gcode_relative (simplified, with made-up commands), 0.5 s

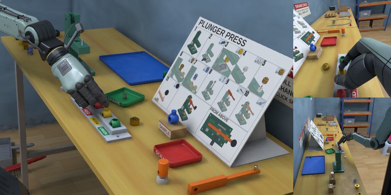R 133 -687 62, 51 -41 -75, -60 -80 3, 8, tips 20 35 148, 22 72 149, 8 53 89, -13 48 79. Camera -740 -1565 623, 71 58 -40, 65 -75 6

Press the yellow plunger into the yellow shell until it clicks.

G91 G1 X4.8 Y0.4 Z46.0 A-1.2 B-1.2 C2.0 S13.7
M100 (index) -0.7 3.5 0.2
